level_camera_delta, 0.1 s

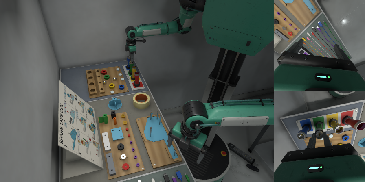R -34 797 1276, 0 100 0, 27 0 -96, 26. L 186 676 423, 0 100 0, 82 0 -57, 110. Base. Camera 929, 1 66 75, 100 -1 0

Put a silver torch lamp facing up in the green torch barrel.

R500505500500500500494 L500500500500500500500 B500500500
